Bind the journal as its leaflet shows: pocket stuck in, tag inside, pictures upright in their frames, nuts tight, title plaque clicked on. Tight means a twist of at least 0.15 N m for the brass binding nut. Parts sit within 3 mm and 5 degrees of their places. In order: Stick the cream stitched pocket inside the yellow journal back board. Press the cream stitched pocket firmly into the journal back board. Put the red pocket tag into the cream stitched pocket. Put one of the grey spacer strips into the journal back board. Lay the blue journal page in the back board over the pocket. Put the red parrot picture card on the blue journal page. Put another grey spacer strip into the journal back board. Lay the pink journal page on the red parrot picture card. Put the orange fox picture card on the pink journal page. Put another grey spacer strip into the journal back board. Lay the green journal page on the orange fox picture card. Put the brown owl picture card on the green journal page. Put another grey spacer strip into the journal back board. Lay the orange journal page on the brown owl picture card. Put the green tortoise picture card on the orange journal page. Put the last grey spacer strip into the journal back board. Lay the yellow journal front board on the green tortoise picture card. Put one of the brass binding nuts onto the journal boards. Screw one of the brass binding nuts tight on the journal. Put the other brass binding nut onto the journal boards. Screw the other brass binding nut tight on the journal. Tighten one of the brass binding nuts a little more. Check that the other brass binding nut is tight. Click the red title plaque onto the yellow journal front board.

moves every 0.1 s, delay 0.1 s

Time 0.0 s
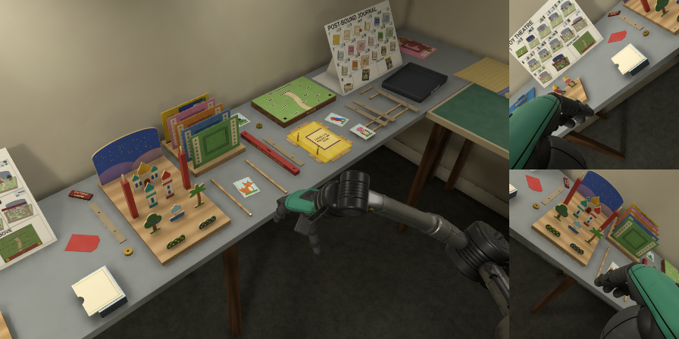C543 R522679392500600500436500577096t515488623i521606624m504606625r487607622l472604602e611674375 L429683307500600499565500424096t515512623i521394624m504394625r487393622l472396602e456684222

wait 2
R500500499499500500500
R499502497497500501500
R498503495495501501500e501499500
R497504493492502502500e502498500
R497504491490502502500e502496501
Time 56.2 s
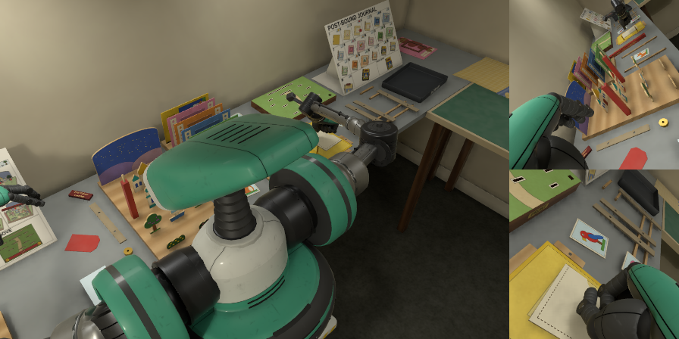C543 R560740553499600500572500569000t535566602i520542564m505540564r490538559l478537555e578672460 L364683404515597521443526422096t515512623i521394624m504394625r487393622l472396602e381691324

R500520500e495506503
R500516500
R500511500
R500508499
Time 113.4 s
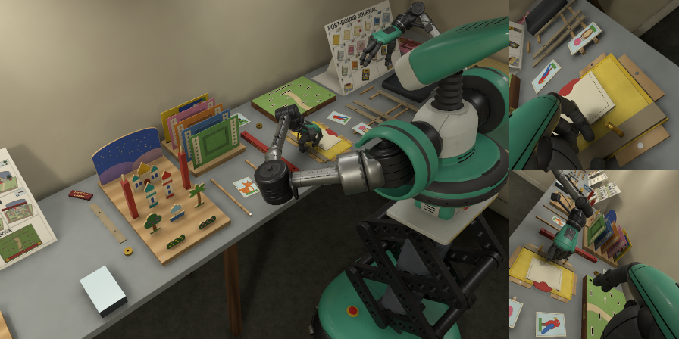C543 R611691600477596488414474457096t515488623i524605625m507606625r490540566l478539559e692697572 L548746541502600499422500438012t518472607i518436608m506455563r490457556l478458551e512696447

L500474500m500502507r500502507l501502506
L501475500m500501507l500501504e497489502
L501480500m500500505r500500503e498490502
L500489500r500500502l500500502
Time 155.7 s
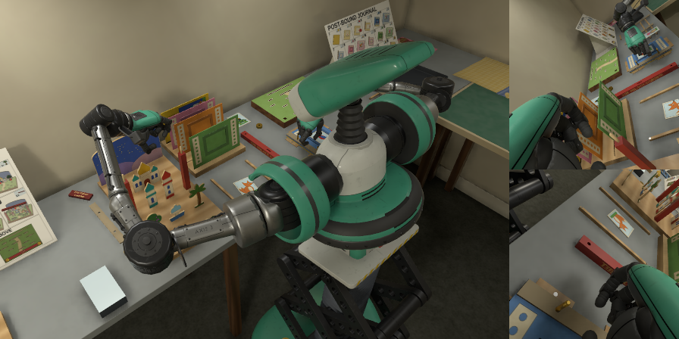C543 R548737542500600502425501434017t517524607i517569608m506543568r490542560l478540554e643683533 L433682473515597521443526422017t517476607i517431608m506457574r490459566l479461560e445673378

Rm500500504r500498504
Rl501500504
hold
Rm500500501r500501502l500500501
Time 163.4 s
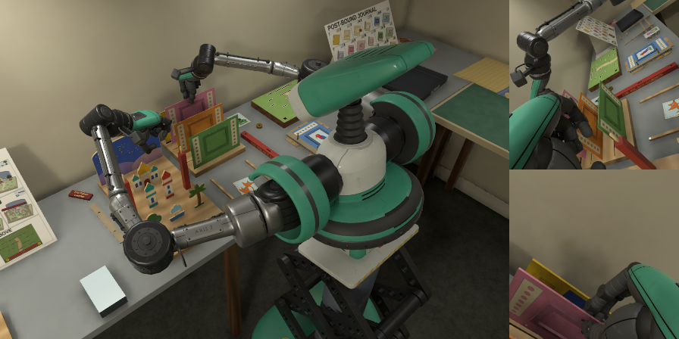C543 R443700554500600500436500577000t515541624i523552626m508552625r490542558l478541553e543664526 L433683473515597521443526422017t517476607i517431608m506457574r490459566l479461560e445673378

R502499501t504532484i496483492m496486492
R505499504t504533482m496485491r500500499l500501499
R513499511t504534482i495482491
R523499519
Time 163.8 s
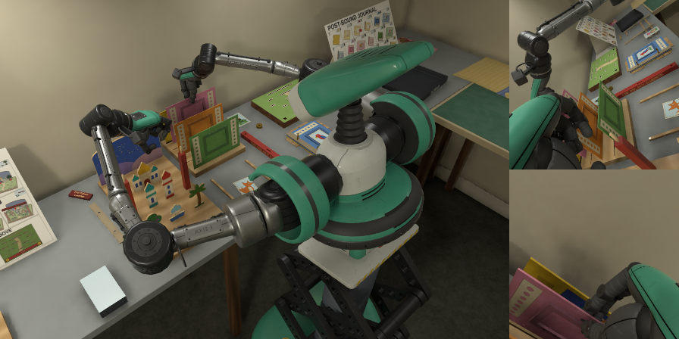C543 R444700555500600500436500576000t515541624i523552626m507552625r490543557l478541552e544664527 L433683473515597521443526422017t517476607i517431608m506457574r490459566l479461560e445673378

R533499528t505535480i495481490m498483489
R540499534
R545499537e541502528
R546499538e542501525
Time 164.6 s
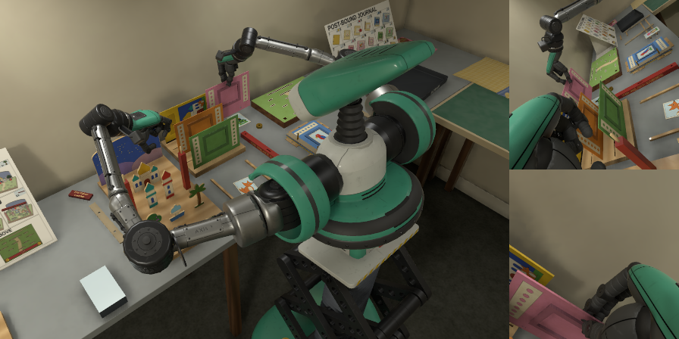C543 R477699582499600499436500577000t514541624i523551625m506552625r490542557l478542551e573666546 L433682473515597521443526422017t517476607i517431608m506457574r490459566l479461560e445673378

R549491512487510501500
R551489502482514501500
R553488494479516501500
R553488492477517501500e538498502
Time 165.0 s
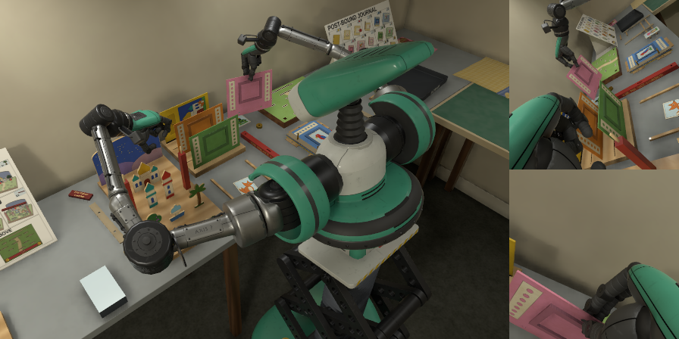C543 R497696585496598481449515585000t514541624i523551625m506552625r490542557l478542551e589668550 L433682473515597521443526422017t517476607i517431608m506457574r490459566l479461560e445673378

R554491491476518501500
R554494490476519501500
R555498490476518501500
R556500490476518502500
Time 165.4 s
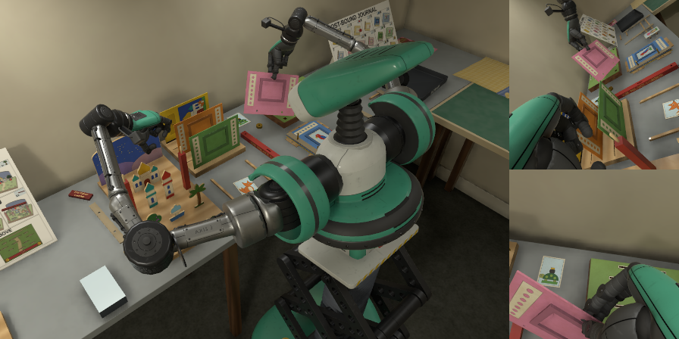C543 R516693581486589456467538587000t514541624i523551625m506552625r490542557l478542551e605668550 L433683473515597521443526422017t517476607i517431608m506457574r490459566l479461560e445674378

R556502489476518502500
R554505489476518501500
R550512490476518501500
R547521491476518501500
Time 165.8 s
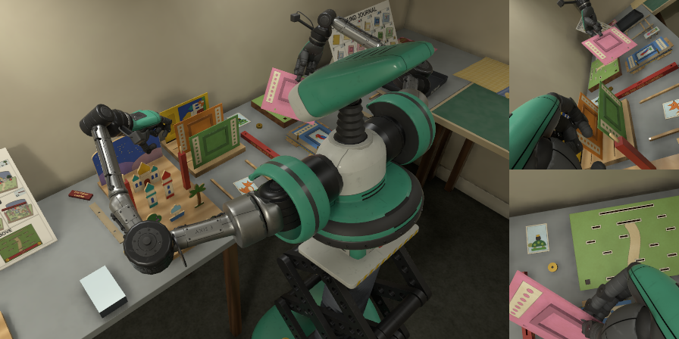C543 R540693575468568434489566574000t514541624i523551625m506552625r490542557l478542551e624671545 L433682473515597521443526422017t517476607i517431608m506457574r490459566l479461560e445674378

R542531491476517502500
R538539492476517502500
R536544492476518502500
R535546493477518501500
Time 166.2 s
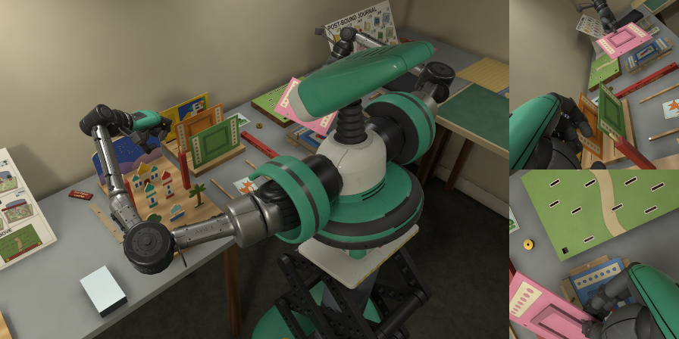C543 R554704571451546426500585553000t514541624i523551625m506552625r490542557l478542551e640673537 L433682473515597521443526422017t517476607i517431608m506457574r490459566l479461560e445674378

R534546492478518501500
R532544492479517502500
R528537493482514502500
R522528495485511501500
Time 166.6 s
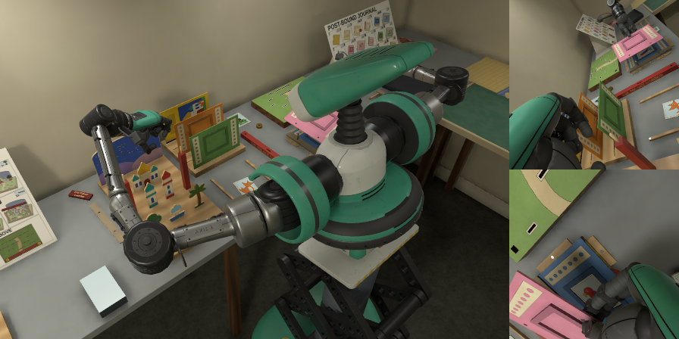C543 R568723568430519432508598519000t514541624i523551625m506552625r490542557l478542551e649672529 L433682473515597521443526422017t517476607i517431608m506457574r490459566l479461560e445674378

R514518496491507500500
R507509498495504500500
R502503499t507535480i496481491r500501499
hold
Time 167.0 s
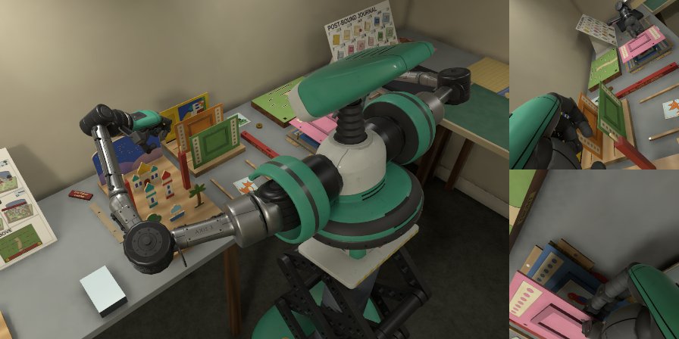C543 R573729567423511437508599507000t515541624i523551625m506552625r490542557l478542551e651672527 L433682473515597521443526422017t517476607i517431608m506457574r490459566l479461560e445674378

hold
hold
R499500498
R498501495501501500500
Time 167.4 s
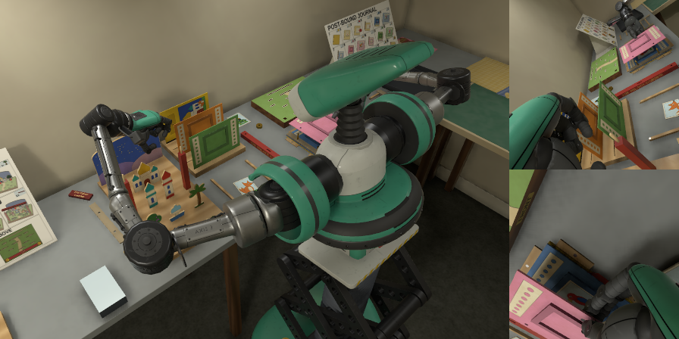C543 R573730567424511436508599507000t515541624i523552626m506552625r490543556l478542551e651672527 L433682473515597521443526422017t517476607i517431608m506457574r490459566l479461560e445674378

R497503494
R496504494501501500500
R497504496500501500500
R498503498
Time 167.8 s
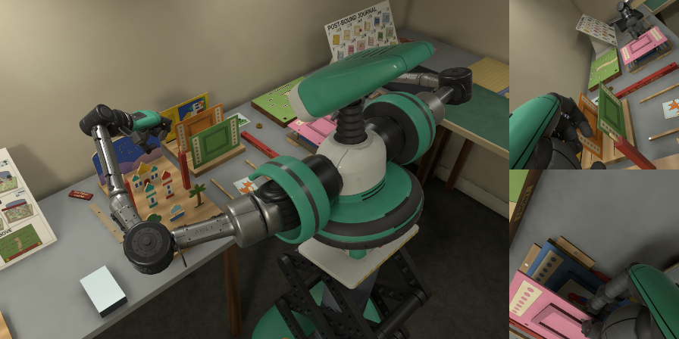C543 R571731565423512438508599508000t515541624i523552626m506552625r490543556l478542551e652671526 L433682473515597521443526422017t517476607i517431608m506457574r490459566l479461560e445674378

hold
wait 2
R500500499
R501501500
R501503500
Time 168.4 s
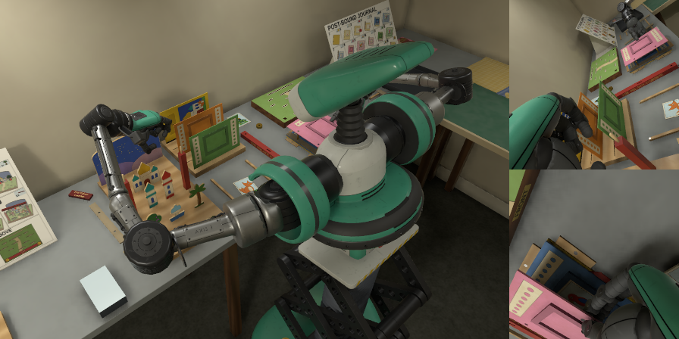C543 R571732565422511438509599508000t515541624i523552626m506552625r490543556l478542551e652671526 L433683473515597521443526422017t517476607i517431608m506457574r490459566l479461560e445674378

R500504500
R500505499500500499500
R500505499501500499500
R500506499503500497500
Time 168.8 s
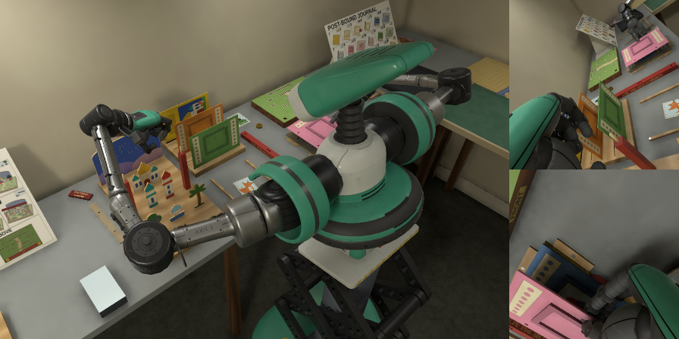C543 R571734565422512438509599508000t515541624i523552626m506552625r490543556l478542551e651672526 L433683473515597521443526422017t517476607i517431608m506457574r490459566l479461560e445674378

R500506500504501496500
R499505500504501495500
R499504499503500496500
hold
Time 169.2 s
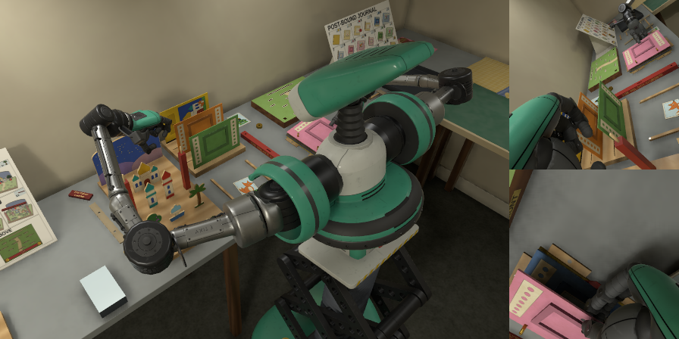C543 R571736565423519439515598513000t515541624i523552626m506552625r490543556l478542551e652671526 L433682473515597521443526422017t517476607i517431608m506457574r490459566l479461560e445674378

R500501500501500499500
hold
hold
hold
R500499499502500497500t503519492i498490496m499491495
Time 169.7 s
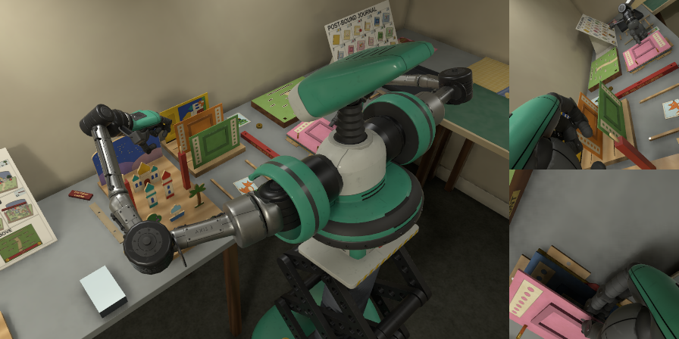C543 R571737565423521440516598514000t515541624i523552626m506552625r490543556l478542551e652671526 L433683473515597521443526422017t517476607i517431608m506457574r490459566l479461560e445674378

R499500499505499493500t501500500i500499500m500499500
R498500498509499489500t500499500i500501500m500501500
R498500498511499486500t500499500i500501500m500501500
R497500497512499485500t500499499i500502499m500502499
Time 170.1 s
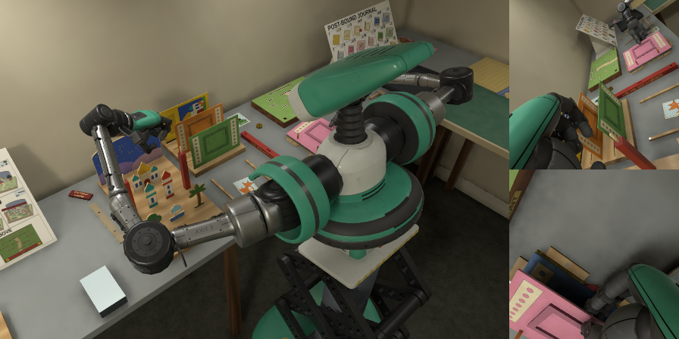C543 R571737565425529440522596518000t515539624i523553626m506553625r490543556l478542551e652670525 L433682473515597521443526422017t517476607i517431608m506457574r490459566l479461560e445674378

R496500497512499485500t500497500i499502499m500502499
R498500498511500487500t500492500i500508499m500506499r500498503l501498502
R500500500508500489500t500490501i500508499m500506499r500499503l500499503
R503501503505500493500i501505500r500498506l501498505
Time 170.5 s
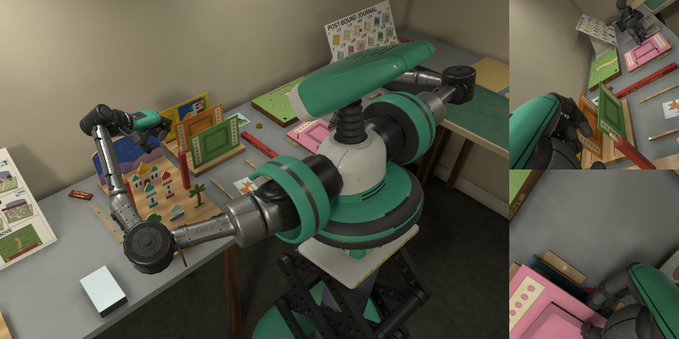C543 R571738564435555447542584535006t515536623i523558625m507558625r490543557l478541552e653669525 L433683473515597521443526422017t517476607i517431608m506457574r490459566l479461560e445674378

R505501505503500496500t500499501i501500501m500501501r500500504l500500504
R507501505t500502501r500499503
R508500506i500498500r500500502l500500502
R509494507m500499500r500500502
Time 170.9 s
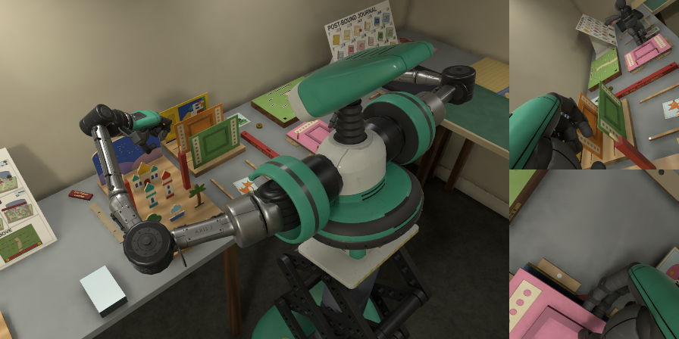C543 R572739566439562450548579539016t515531624i524562626m507562626r490541562l478540557e653669525 L433683473515597521443526422017t517476607i517431608m506457574r490459566l479461560e445674378

R511485509r500500502
R511473509501500499500r500500502l501500501
R511466509502499497500e505499496
R508466507503499496500r500499501
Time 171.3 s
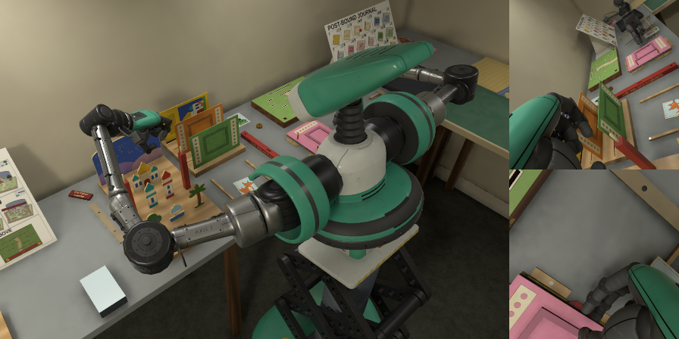C543 R576735569439562450548579539013t515533625i524561626m507561626r490541564l478540558e654668524 L433683473515597521443526422017t517476607i517431608m506457574r490459566l479461560e445674378

R505471505503500496500r500499501l500499501
R503484502
R501494501501500499500
hold
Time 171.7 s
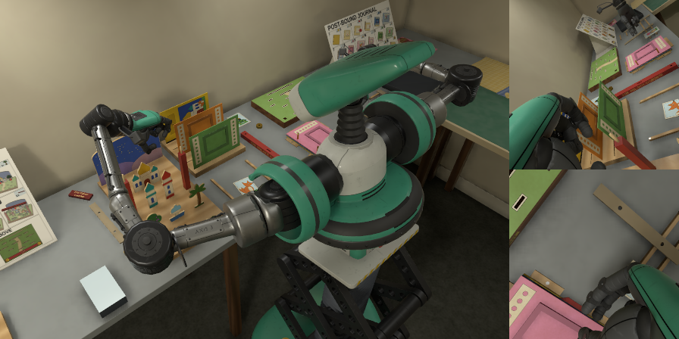C543 R579723571443567453552574542013t515533625i524561626m507561626r490540566l479539559e654668523 L433683473515597521443526422017t517476607i517431608m506457574r490459566l479461560e445673378

hold
hold
Rt500499500i500502500m500499499
Rt499490502i499513503m499493494
Rt500474502i499529502m498482476
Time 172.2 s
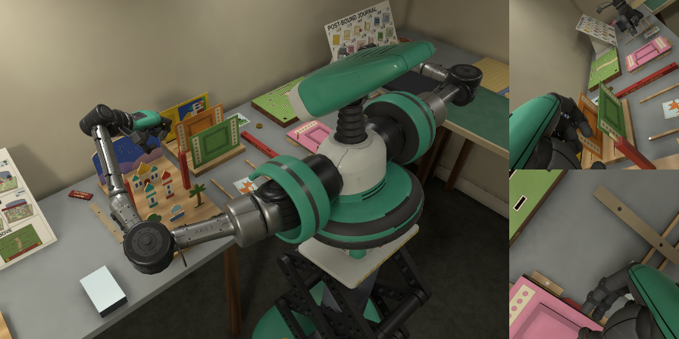C543 R579723571443567453552574543014t515532625i524562626m507560625r490540566l478539559e654668523 L433682473515597521443526422017t517476607i517431608m506457574r490459566l479461560e445673378

Rt500463499i496537499m499483461
Rt501466496i493531495m500491462
Rm501500475
Ri495506498m501501489
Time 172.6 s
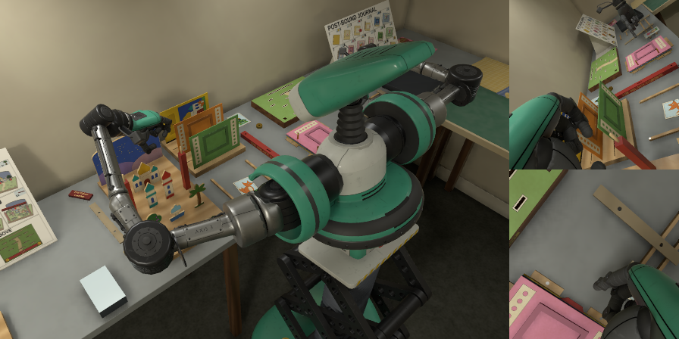C543 R579723571443567453552574543064t515493624i518602625m505542582r490540566l478539559e654668523 L433682473515597521443526422017t517476607i517431608m506457574r490459566l479461560e445673378

Rm501501495
Ri499502499
hold
hold
hold
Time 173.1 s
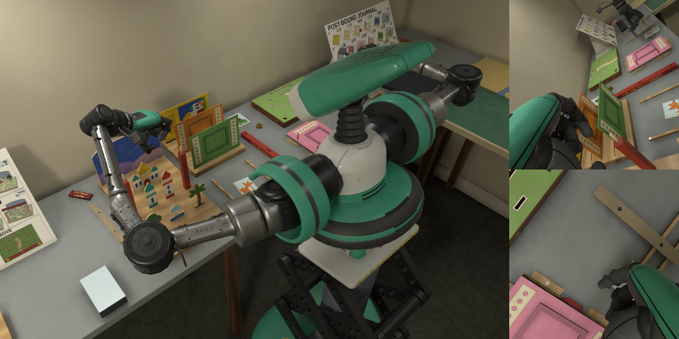C543 R579723571443567453552574543071t515488623i515605624m506544574r490540566l478539559e654668523 L433683473515597521443526422017t517476607i517431608m506457574r490459566l479461560e445673378

R499500499500499501500t500511502i500489502
R496500497501497501500t500516501i500483499
R491500492503492502500t500516497i500484496
R484501487505487503500t500512492i500491494
R477502481507481505500t500505493i500496493
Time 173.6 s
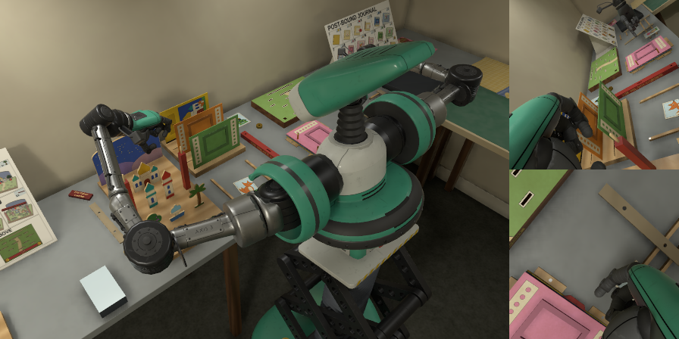C543 R578723570444567451549574546048t515503624i515588623m507544574r490540566l478539559e654668523 L433682473515597521443526422017t517476607i517431608m506457574r490459566l479461560e445673378

R471502477508476506500t500502495
R468501474509474507500t500503499i500498500
R467501473510473507500t500500499i500500499
R468501473510473507500t499500499
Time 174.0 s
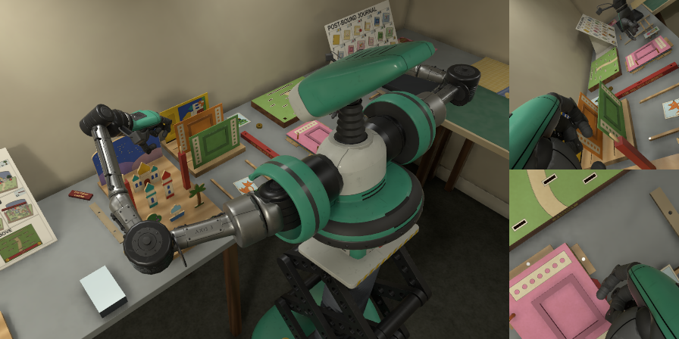C543 R567724561456569443525571566039t516509616i515584617m507544574r490540566l478539559e653668524 L433682473515597521443526422017t517476607i517431608m506457574r490459566l479461560e445673378

R467501472510473508500i500501499
R467501472509473508500
R467501472510473507500
R467501472510473507500
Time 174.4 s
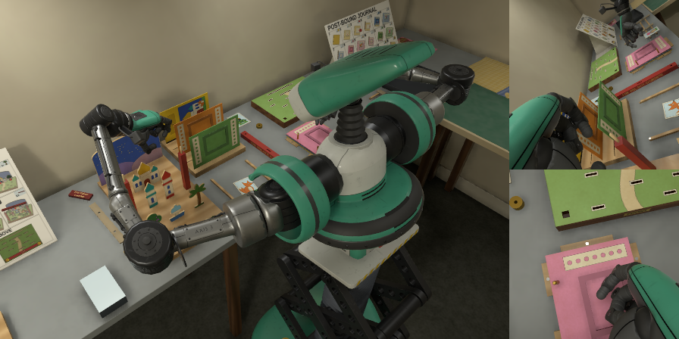C543 R554724550472574439490561579039t515510615i515584616m507544574r490540566l478539559e650670528 L433682473515597521443526422017t517476607i517431608m506457574r490459566l479461560e445673378

R467500472510473508500
R467500472509473508500
R468501472509474507500
R468501471510473507500e475509517
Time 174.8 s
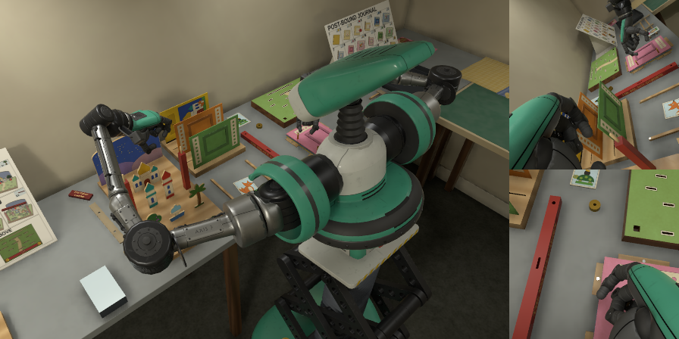C543 R541725538487580442455547576040t515509615i515585616m507544574r490540566l478539559e644674534 L433682473515597521443526422017t517476607i517431608m506457574r490459566l479461560e445673378

R468501471510473507500e473509517
R468500471510473508500
R468501471509473508500
R468501471509473507500
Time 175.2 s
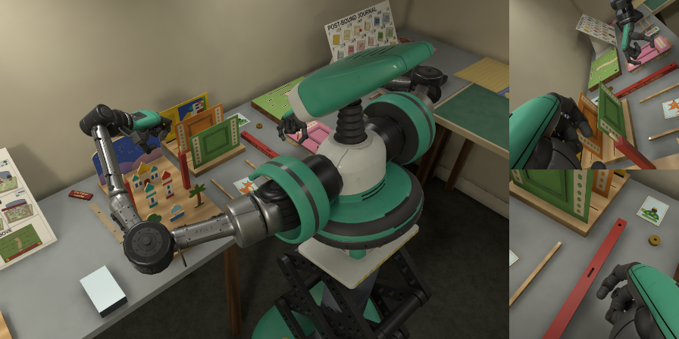C543 R529726527500587451425532558040t515509615i515585616m507544574r490540566l478539559e633679541 L433683473515597521443526422017t517476607i517431608m506457574r490459566l479461560e445674378

R468501470510474507500
R468501470510474507500
R468501470510473508500
R469501471509473508500
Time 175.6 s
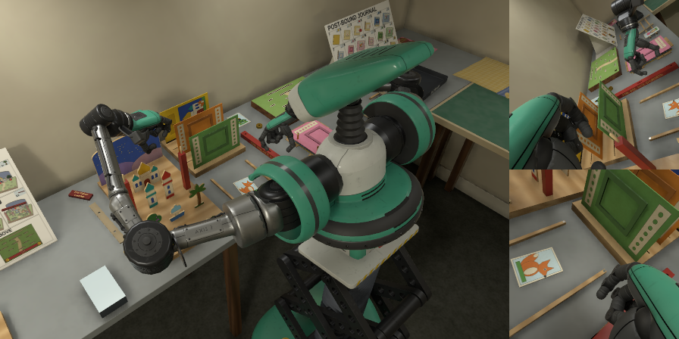C543 R516727516507594465406518528040t515509615i515585616m507544574r490540566l478539559e618684546 L433682473515597521443526422017t517476607i517431608m506457574r490459566l479461560e445674378

R470501470509473508500
R470502471510473507500e459505503
R470503471510473507500e459503501
R472507473509474507500
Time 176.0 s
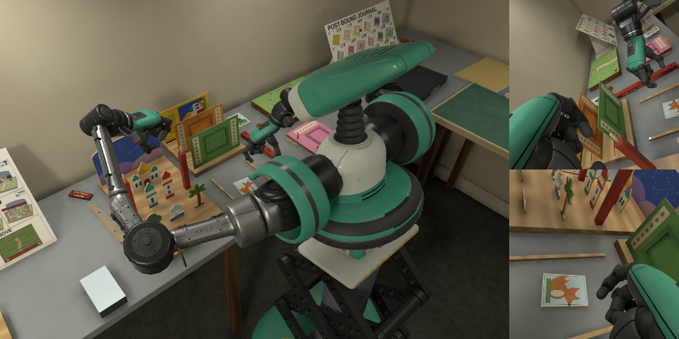C543 R503728504508598482401507492040t515509615i515585616m507544574r490540566l478539559e601688548 L433682473515597521443526422017t517476607i517431608m506457574r490459566l479461560e445674378

R476512476509475507500
R482515481507479506500
R487514487506484505500
R493510492504490504500
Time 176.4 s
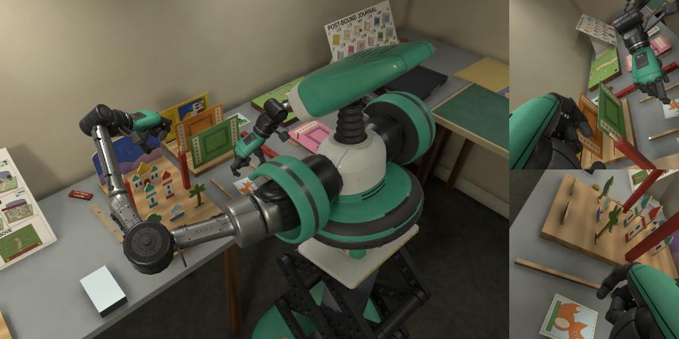C543 R493732495503600496409502458040t515509615i515585616m507544574r490540566l478539559e587691547 L433683473515597521443526422017t517476607i517431608m506457574r490459566l479461560e445673378

R497505496502495502500
R499502498500498501500
hold
hold
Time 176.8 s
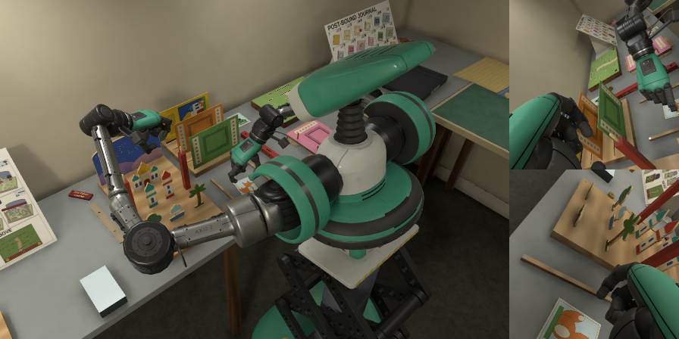C543 R491735493500600500414501450040t515509615i515585616m507544574r490540566l478539559e584692546 L433682473515597521443526422017t517476607i517431608m506457574r490459566l479461560e445673378

hold
R501505502
R501512503
R501520503
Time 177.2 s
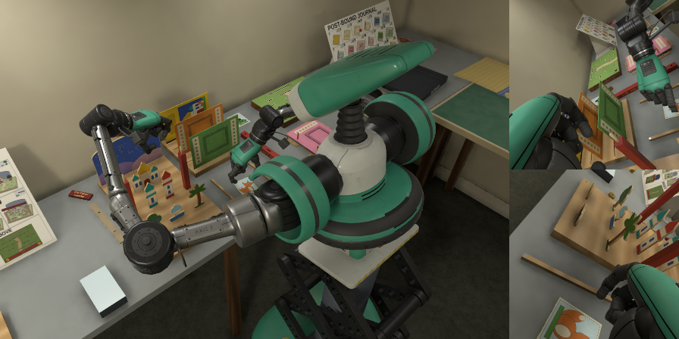C543 R491736493500600500414500450040t515509615i515585616m507544574r490540566l478539559e585692546 L433683473515597521443526422017t517476607i517431608m506457574r490459566l479461560e445673378

R501524502
R501522501
R500516501
R500510500
